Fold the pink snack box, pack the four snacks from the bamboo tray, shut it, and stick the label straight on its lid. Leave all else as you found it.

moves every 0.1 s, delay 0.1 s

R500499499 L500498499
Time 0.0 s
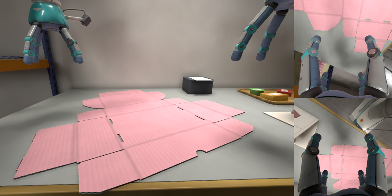C516 R559497312500600501403500524126t500427623i572500623m500572623r428500623e614456266 L439500348500600500597500477126t500573623i573500623m500427623r427500623e385458300 E513516

hold
R501498498 L501499500 B500500502
L502499500 B500500504
R501499498500501500500 L503499500500501500500 B500500507
R501499498 L502498500 B500500509
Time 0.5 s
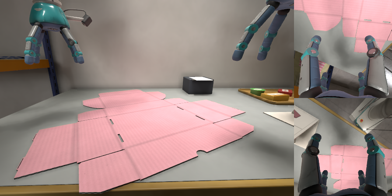C516 R559497311500600500403500524126t500427623i572500623m500572623r428500623e615456265 L439500348500600499597500477126t500573623i573500623m500427623r427500623e386458301 E513516

R503498497 L503498501 B499500511
R504498497500501500500 L505498502500501500500 B499501512
R505499496500502500500 L507498503500502500500 B499501513
R507499496500502500500 L509499504500502500500 B500502515
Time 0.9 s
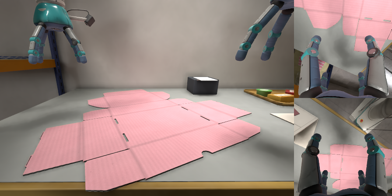C516 R561497311500600500403500525126t500427623i572500623m500572623r428500623e616456264 L441500349500600499597500475126t500573623i573500623m500427623r427500623e388459302 E513516

R508498495500502500500 L511499504500502500500 B500502516
R508498494500503500500 L512499505501503500500 B499503517
R509499492500503500500 L514499505501504500500 B499504518
R510498492501503500500 L515498505500503500500 B499504520
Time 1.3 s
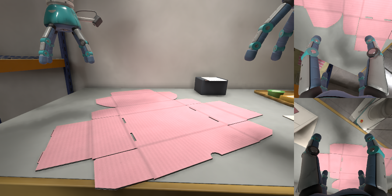C516 R564497308500600500404500529126t500427623i572500623m500572623r428500623e619456261 L446500351500600500596500471126t500573623i573500623m500427623r427500623e392459305 E513516

R510499493500504500500 L516498507500503500500 B499505521
R511499491500504500500 L517499507500504500500 B499506522
R511498490500504500500 L518498506500504500500 B498507523
R512498490500504500500 L520499506500504500500 B498508523
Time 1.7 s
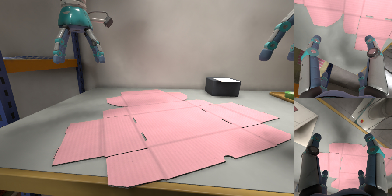C516 R569497305500600501406500534126t500427623i572500623m500572623r428500623e623456257 L453500355500600499594500466126t500573623i573500623m500427623r427500623e399459309 E513516

R512498489500504500500 L520498506500504500500 B498509525
R511499489500504500500 L519499507500504499500 B498510525
R513499488500505500500 L522499506500505499500 B498511525
R513498487500505500500 L522498505501505500500 B498512526
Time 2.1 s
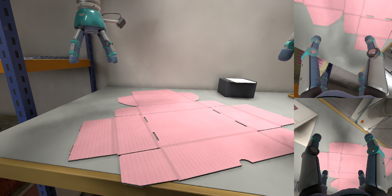C516 R574497301500600501408499540126t500427623i572500623m500572623r428500623e627456252 L462500358500600499592499461126t500573623i573500623m500427623r427500623e407460313 E513516

R513499487500505500500 L523498505501505500500 B498513525
R513499486500505500500 L524498505500505500500 B497514526
R512498486500505499500 L523499504500505500500 B497515526
R511498486500504500500 L523499503500505500500 B498516528
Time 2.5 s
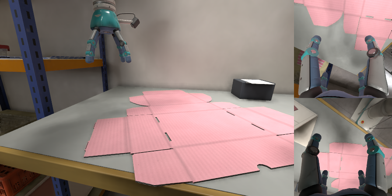C516 R580497296500600501412499547126t500427623i572500623m500572623r428500623e631456246 L472500360500600499589499454126t500573623i573500623m500427623r427500623e417460315 E513516

R510499487500504500500 L520498504500504500500 B499517528
R511499487499505500500 L522500504500504500500 B499519524
R512498485500505500500e507495482 L525499502501505500500 B499520523
R511498484500505500500 L524498501501505500500 B499520523
